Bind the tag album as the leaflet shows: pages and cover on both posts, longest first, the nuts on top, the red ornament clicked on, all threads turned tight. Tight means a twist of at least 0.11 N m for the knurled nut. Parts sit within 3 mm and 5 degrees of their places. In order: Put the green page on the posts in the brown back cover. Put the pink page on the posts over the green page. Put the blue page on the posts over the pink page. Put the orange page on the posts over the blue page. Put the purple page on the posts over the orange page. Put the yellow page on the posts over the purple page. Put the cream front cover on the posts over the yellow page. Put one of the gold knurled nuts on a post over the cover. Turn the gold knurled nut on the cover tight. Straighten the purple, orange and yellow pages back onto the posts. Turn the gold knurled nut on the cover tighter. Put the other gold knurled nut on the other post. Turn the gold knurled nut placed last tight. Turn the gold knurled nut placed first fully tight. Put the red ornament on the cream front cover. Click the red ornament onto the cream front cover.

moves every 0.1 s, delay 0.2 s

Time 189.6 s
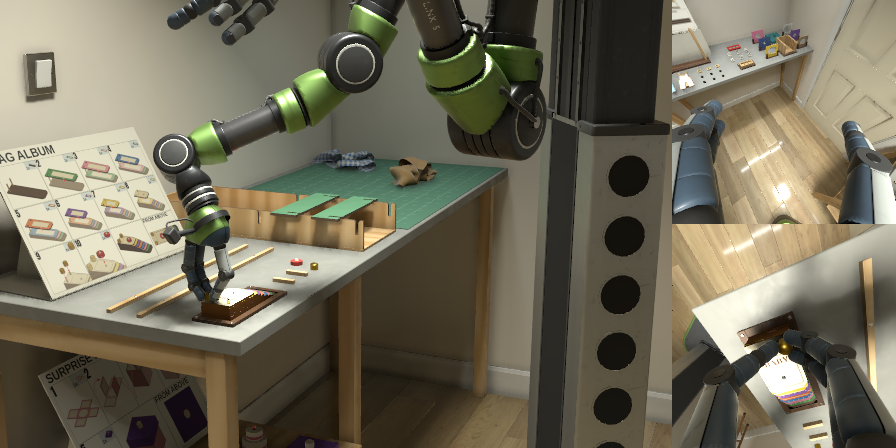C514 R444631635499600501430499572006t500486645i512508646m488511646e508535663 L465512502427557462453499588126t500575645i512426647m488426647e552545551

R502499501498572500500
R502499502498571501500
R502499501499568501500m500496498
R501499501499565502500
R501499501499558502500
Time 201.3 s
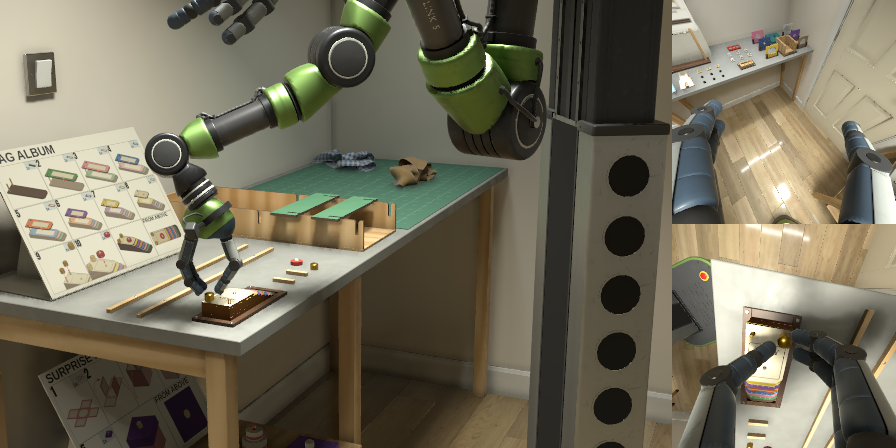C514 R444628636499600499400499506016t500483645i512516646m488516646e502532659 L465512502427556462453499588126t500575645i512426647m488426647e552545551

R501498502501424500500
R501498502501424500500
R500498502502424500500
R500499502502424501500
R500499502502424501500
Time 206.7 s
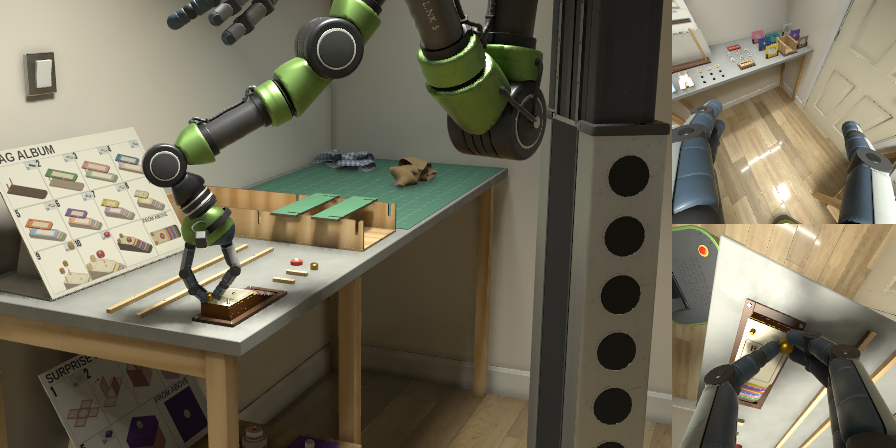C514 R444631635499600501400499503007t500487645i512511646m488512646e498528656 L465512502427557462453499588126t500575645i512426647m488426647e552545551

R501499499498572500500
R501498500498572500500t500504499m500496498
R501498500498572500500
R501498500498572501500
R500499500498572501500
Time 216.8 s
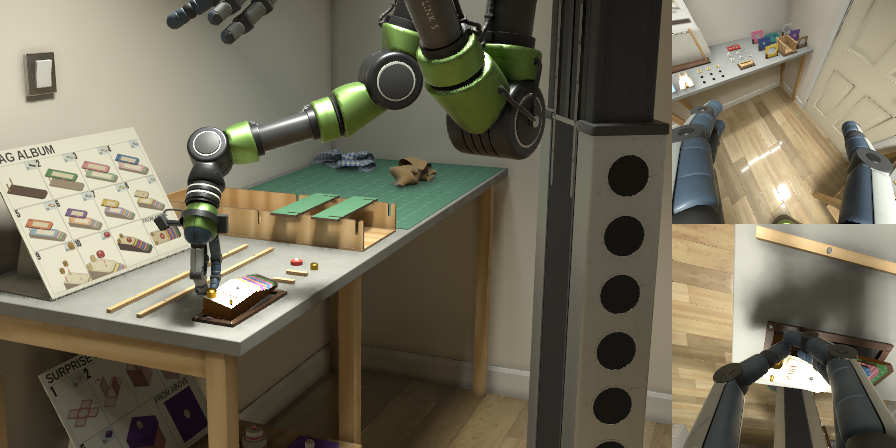C514 R442630636500600503523498597001t500497642i512508645m488522649e526542667 L464512502427557462453499588126t500575645i512426647m488426647e552545551

R512508491496550500500
R512509489496539501500
R508508491497528502500
R506505495498517501500m500505503
Rt500499501i500501501m500507505
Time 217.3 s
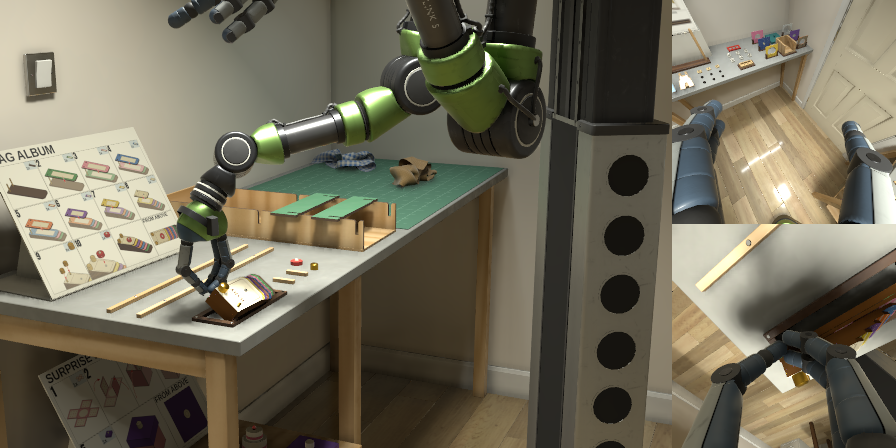C514 R442629637501600501582499557000t500494643i512507645m488504642e535545667 L465512503427556461453499588126t500575645i512426647m488426647e552545551

Rm500507504
Ri500501500
Rt500501500m500507504
Rt500503499i500498499m500506503
R506506499501499501500
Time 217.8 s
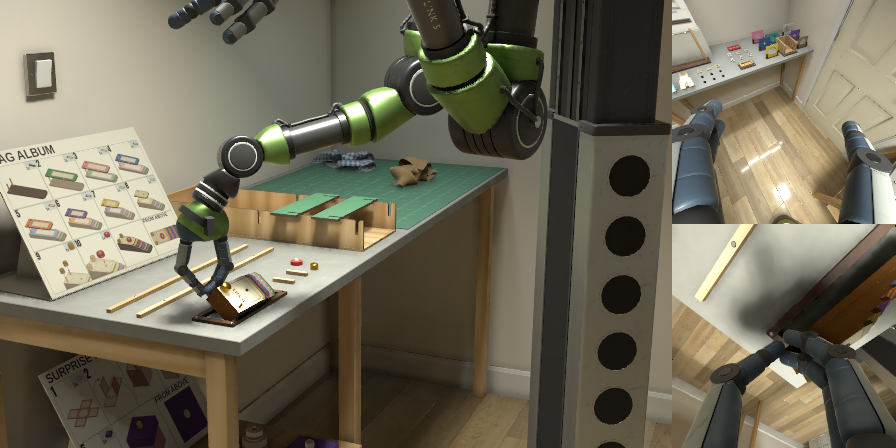C514 R442629635500600499590500544000t500492644i512508646m488502642e536545667 L465512502427556461453499588126t500575645i512426647m488426647e552545551

R506506499501496500500t500499500i500502500m500509504
R506505499501490500500t500493501i500507501m500513504
R506503500501477500500t500490501i500510501m500515504
R506500500500464500500t500491501i500508501m500517505
R506497500500450500500m500521507
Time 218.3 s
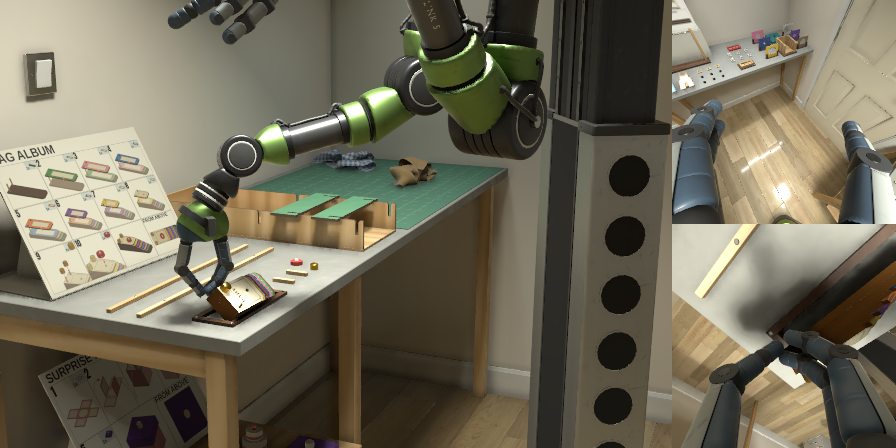C514 R442629635500600500587500549000t500490645i512510646m488501641e536545667 L465512502427556462453499588126t500575645i512426647m488426647e552545551

R506496500499439501500m500524508
R505497499499430501500m500526509
R505499499498425501500m500526509
R504500499498422500500m500524508
R504501499498420499500m500518505
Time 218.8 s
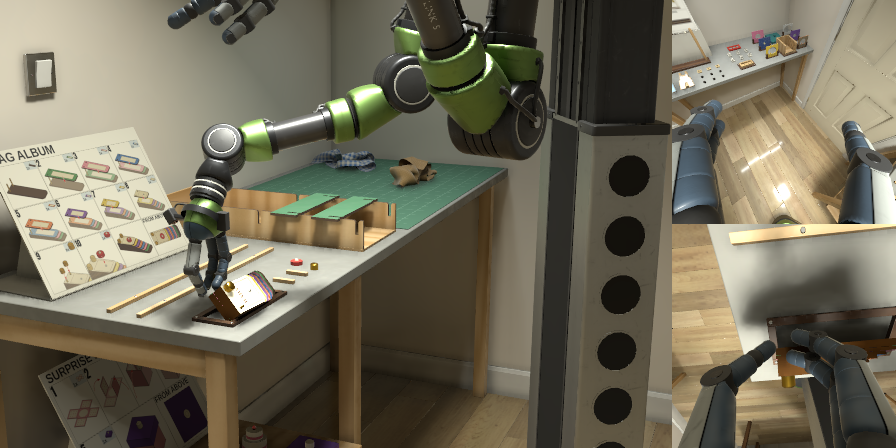C514 R443627635500600502532498595015t500482646i512516646m488512644e531544667 L465512502427556462453499588126t500575645i512426647m488426647e552545551

R502498500498420499500m500502501
R504499501499421499500m500489497
R506499502500421498500t500503499m500485496
R507500505500420498500t500505499m500488497
R509501508501420498500
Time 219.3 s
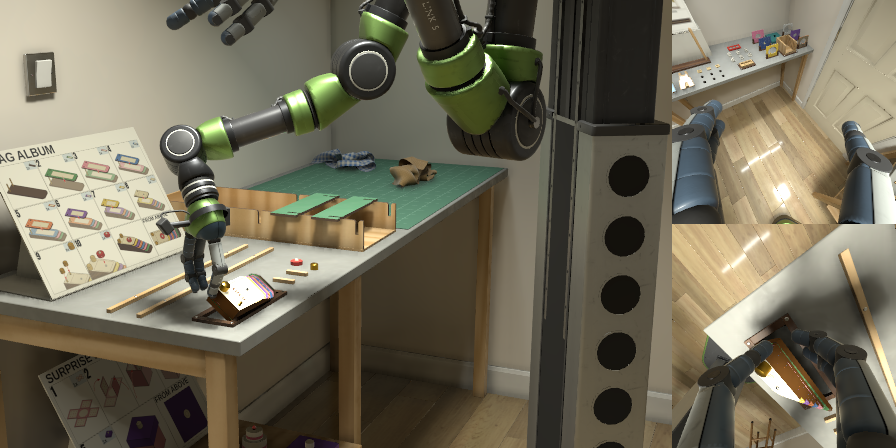C514 R443627634497600500431498572025t500479646i512516646m488526649e512537664 L464513501427557462453499588126t500575645i512426647m488426647e552545551

R510503511502420497500t500502500
R511504512503420498500
R511504513503420498500t500488505
R510504511502420498500t500481507
R509503509502420499500t500475509
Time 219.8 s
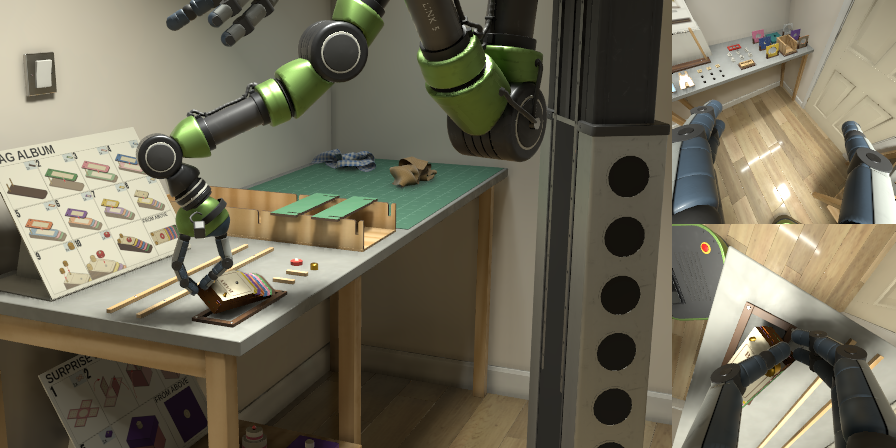C514 R442627633498600499404497473000t500500639i512516646m488517647e499529655 L464513501427557462453499588126t500575645i512426647m488426647e553545551

R508503508502420499500t500470510
R507503507502420500500t500466510
R502500504501420501500t500481505
R499499501501420501500t500502499
R499500500501420502500t500510498
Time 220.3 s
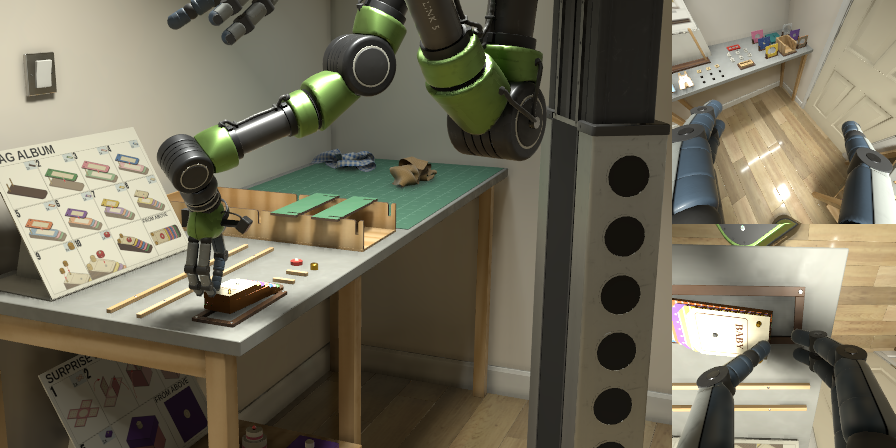C514 R444628636500600498479498402026t500473648i512516646m488517647e510535653 L465512502427556462453499588126t500575645i512426647m488426647e552545551

R498501500501421502500t500511498
R499502500501428502500
R499503500501439503500t500503499
R499505501500455503500
R500506501499471502500
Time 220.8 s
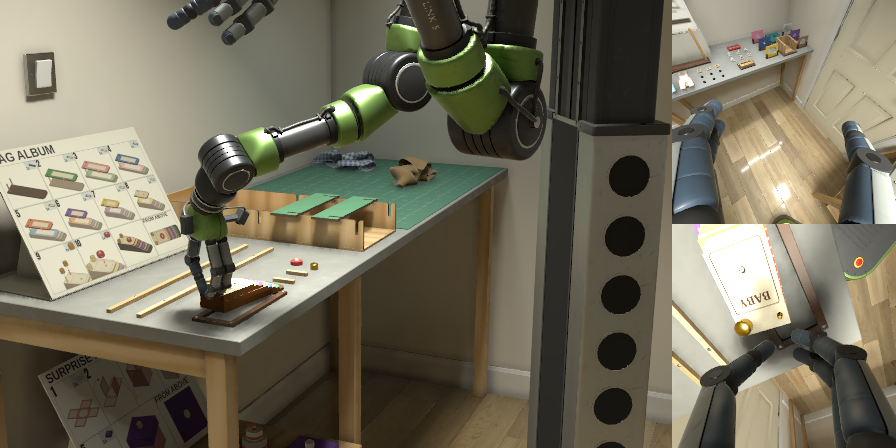C514 R444629636502600500574498433018t500482646i512516646m488517647e527542660 L465512502427557462453499588126t500575645i512426647m488426647e552545551

R499504500499484502500
hold
hold
hold
hold
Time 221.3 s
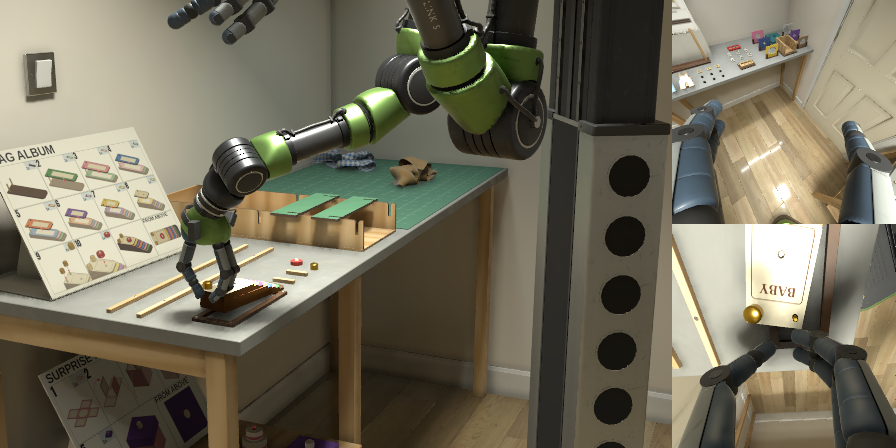C514 R443631636500600500592500461017t500482645i512516646m488517647e533544663 L465512502427557462453499588126t500575645i512426647m488426647e552545551

hold
R502490502501501499500t500492500i500508500m500508500
R502480503504502498500t500484500i500516500m500516500
R503473506507504496500t500477500i500524500m500523500
R505473511510505495500t500477500i500524500m500523500
R508480517512507493500
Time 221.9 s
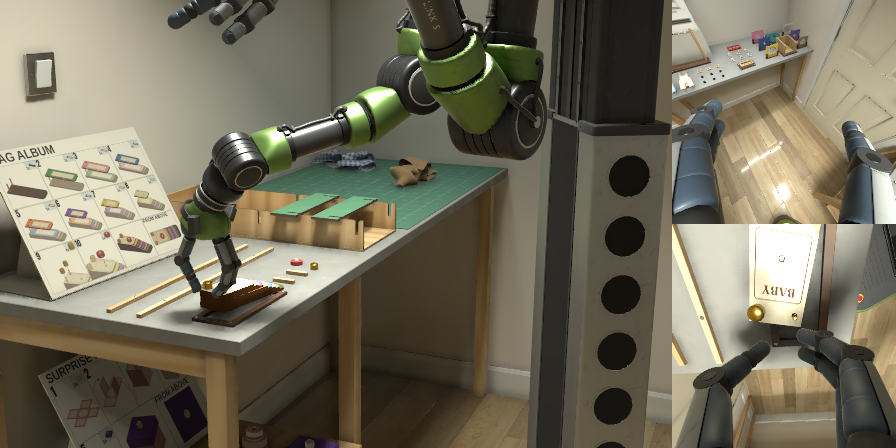C514 R444627636501600502592500461036t500473646i512526647m488526647e534544663 L465512502427556462453499588126t500575645i512426647m488426647e552545551

R512488523515509492500
R514495527516510490500
R515499529517510490500
R515503528515509491500m500501500
R514506526513507493500
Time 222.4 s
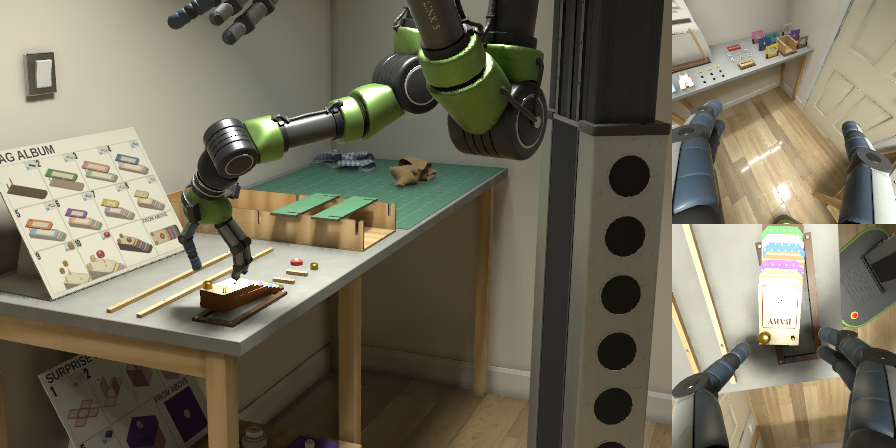C514 R448621645514597521586499450075t500453646i512546647m488545647e530543661 L465512502427557462453499588126t500575645i512426647m488426647e552545551

R513508524511506494500
R512509522509505496500
R509507516
hold
R503501504501500499500
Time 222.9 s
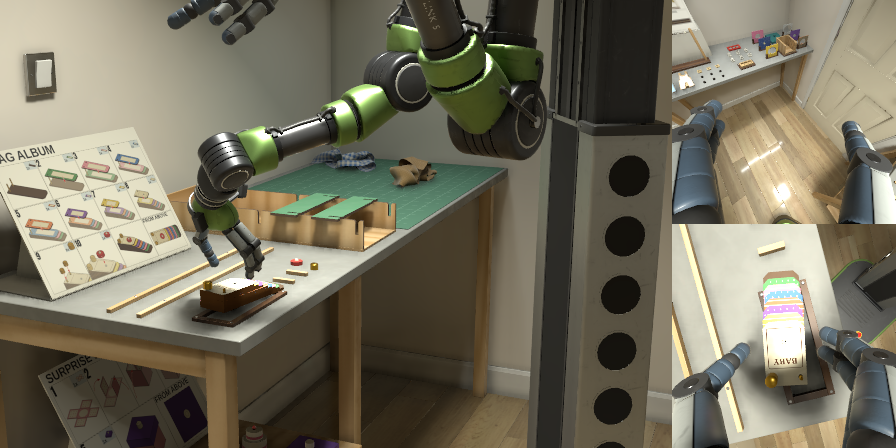C514 R453624654523591533582500443075t500453646i512546646m488545647e528542660 L465512502427556462453499588126t500575645i512426647m488426647e552545551

hold
hold
hold
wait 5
R501506501
R501513501
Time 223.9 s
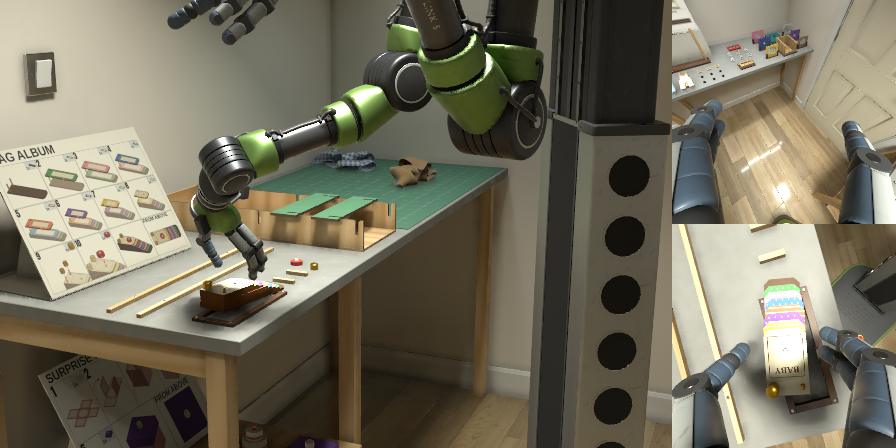C514 R454624656524591534582500442075t500453646i512546646m488545647e528542660 L465512502427556462453499588126t500575645i512426647m488426647e552545551

R501518501500501500500
R501520501
R501520501
R501519501
R501514500
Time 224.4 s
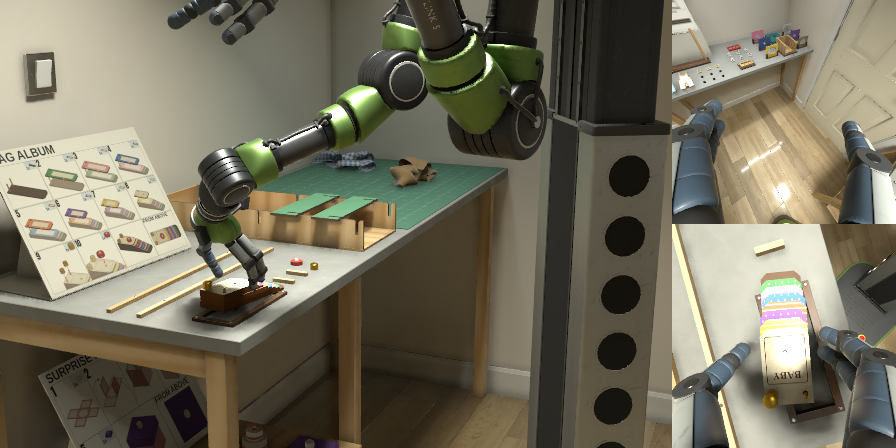C514 R454630656525591534581500442075t500453646i512546646m488545647e525542659 L465512502427557462453499588126t500575645i512426647m488426647e552545551

hold
hold
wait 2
Rt500504500i500496500m500496500
Rt500505500i500495500
Rt500505500i500495500m500495500
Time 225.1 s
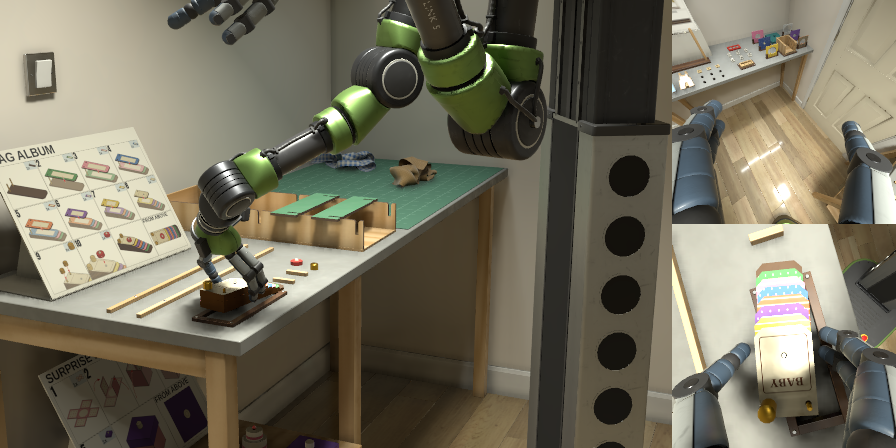C514 R454635655525591534581500442075t500453646i512546646m488545647e522540658 L465512502427556462453499588126t500575645i512426647m488426647e552545551

Rt500505500i500495500m500495500
Rt500505500i500495500m500495500
Rt500505500i500495500m500495500
Rt500505500i500495500m500495500
Rt500505500i500495500m500495500
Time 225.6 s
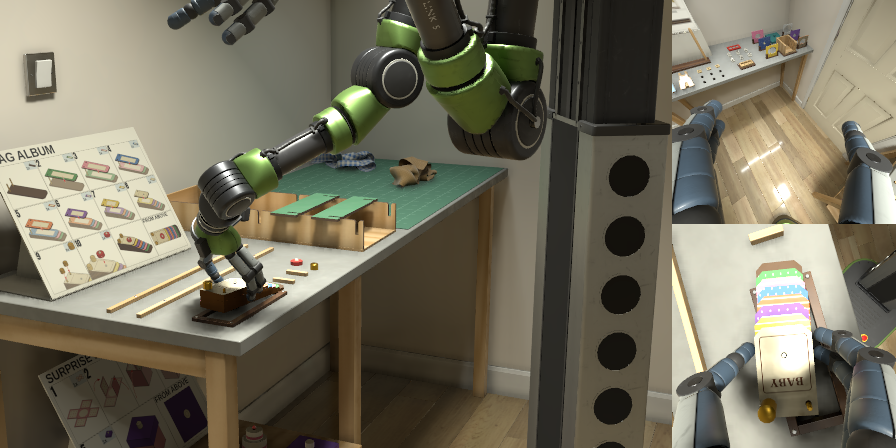C514 R454635655525591534581500442062t500460646i512540646m488539647e522540658 L465512502427557462453499588126t500575645i512426647m488426647e552545551

Rt500505500i500495500m500499500
Rt500503500i500498500m500498500
Rt500507498i500494499m500494498
Rt500512497i500490498m500490498
Rt500513497i500489498m500489498
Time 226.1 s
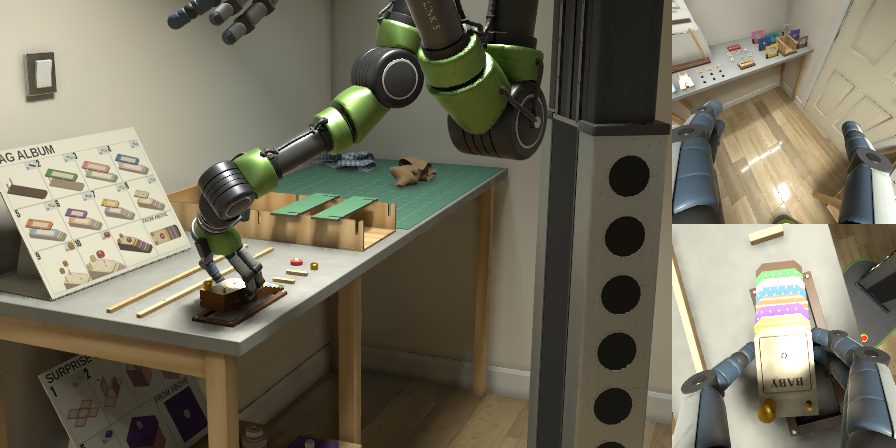C514 R454635655525591534581500442055t500464646i512536647m488536647e522540658 L465512502427557462453499588126t500575645i512426647m488426647e552545551

R501499501t500514497i500489498m500489498
hold
hold
R501498498500498501500i500489498
R501496495500496501500
R501496490500493501500
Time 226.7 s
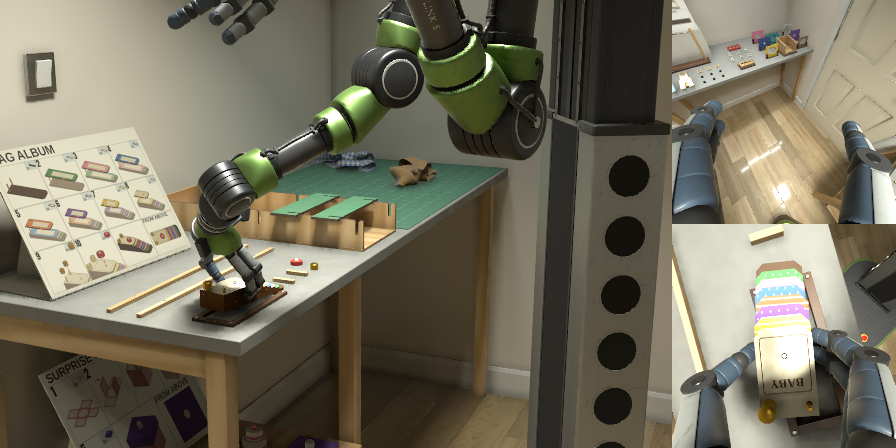C514 R454635656525591534581500442053t500465645i512535646m488535646e522540658 L465512502427557462453499588126t500575645i512426647m488426647e552545551

R501497487500491500500
R501499485501489500500
R501499484501488500500
R501499485500490500500
R501498488500492500500
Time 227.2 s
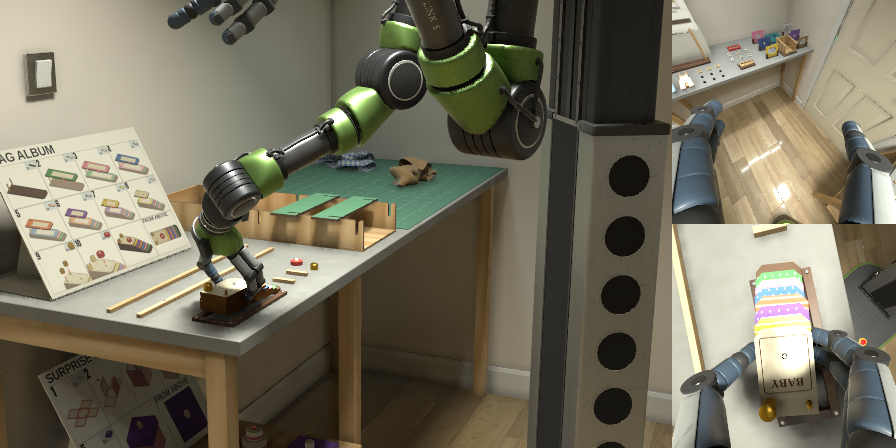C514 R454634652521591537586500449053t500465645i512535646m488535646e524541657 L465512502427556462453499588126t500575645i512426647m488426647e552545551

hold
R501499497
hold
hold
hold
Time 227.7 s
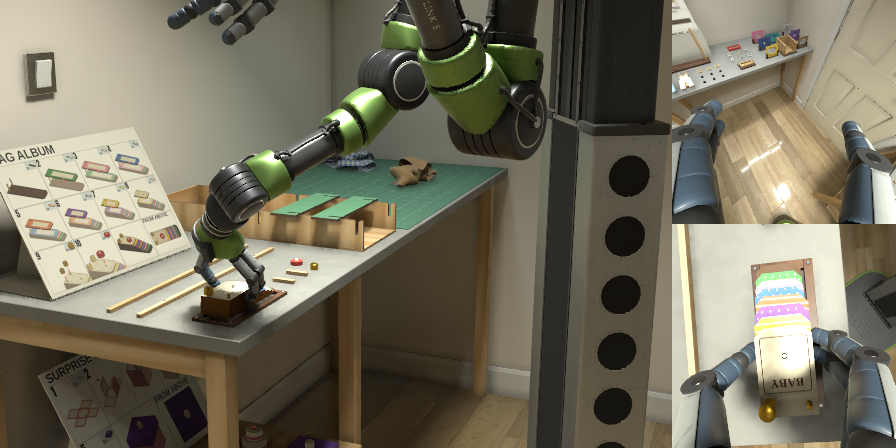C514 R454634647517590539591501458053t500465645i512535646m488535646e525541656 L465512502427557462453499588126t500575645i512426647m488426647e552545551

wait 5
R501500500500499502500
R501501500501499503500
R502501499502499503500
R502501499502500503500
R502500498
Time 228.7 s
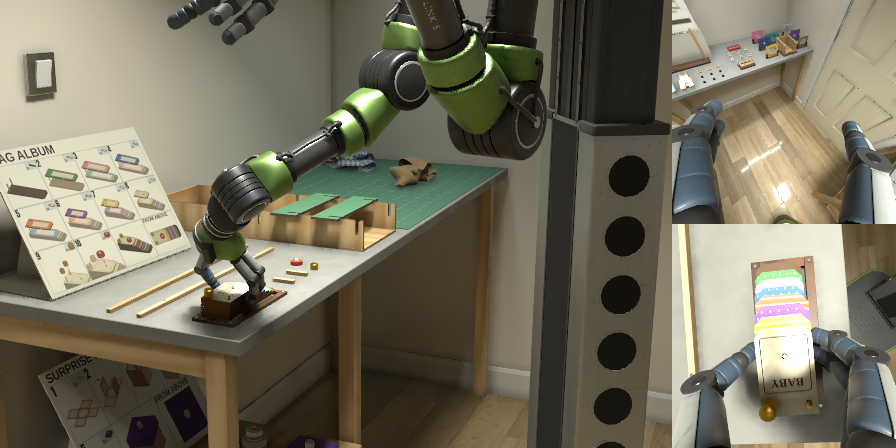C514 R454634647515590540591502459053t500465645i512535646m488535646e526541656 L465512502427557462453499588126t500575645i512426647m488426647e552545551

R501500497
R501500497
R502500497
hold
R502500499499500501500
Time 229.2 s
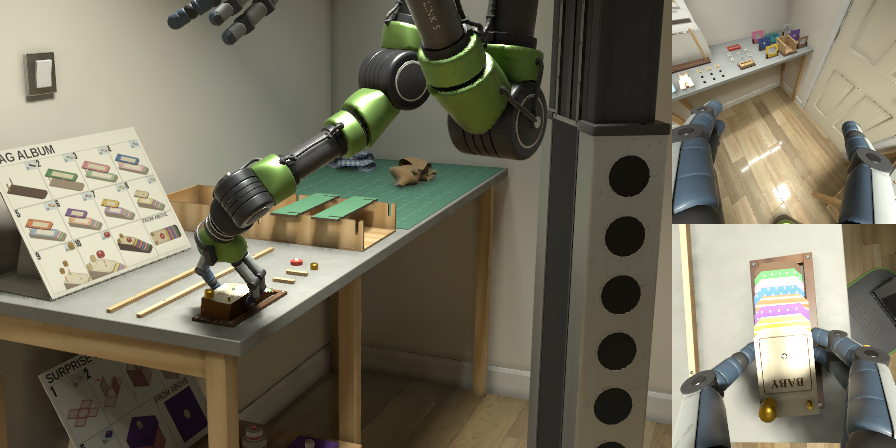C514 R454635646514590541591505459053t500465645i512535646m488535646e526541656 L465512502427557462453499588126t500575645i512426647m488426647e552545551

R502500500499501501500
hold
R501500501499501499500
R501501502498501497500
R500501502498500497500
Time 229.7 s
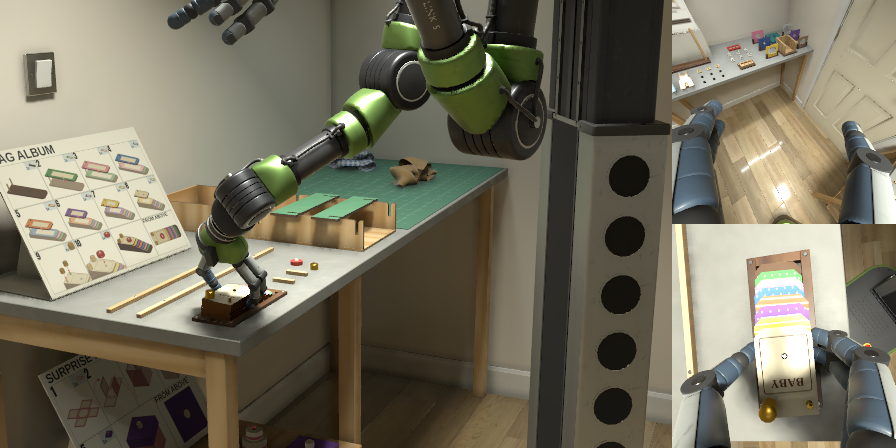C514 R454635645513591540591505458053t500465645i512535646m488535646e526541655 L465512502427556462453499588126t500575645i512426647m488426647e552545551

R500502502498500497500
R499502502
R499502502499500498500
hold
hold
